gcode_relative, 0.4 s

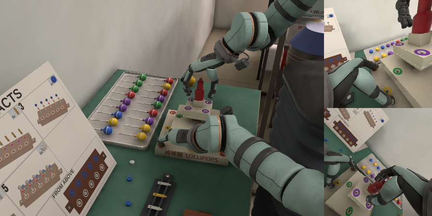R 361 -74 949, 0 -1 -100, 98 -20 0, 42, tips 13 12 105, 20 67 105, 6 67 105. L 398 4 834, -8 -54 -84, -98 20 -3, 81, tips 14 7 102, 20 -88 105, 5 -90 105. Base. Camera 403 713 1398, 6 -84 -54, -100 -8 2

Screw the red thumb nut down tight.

T1 G91 G1 X0.1 Y-0.2 Z-0.2 A0.8 B0.0 C13.0 S29.8
T1 M100 (thumb) 0.1 7.4 -1.0
T1 M100 (index) 0.0 -3.4 0.0
T1 M100 (middle) 0.0 -3.3 0.5
T2 G91 G1 X0.0 Y0.0 Z0.0 A0.0 B0.0 C0.0 S80.3
T2 M100 (middle) 1.0 -0.2 0.3
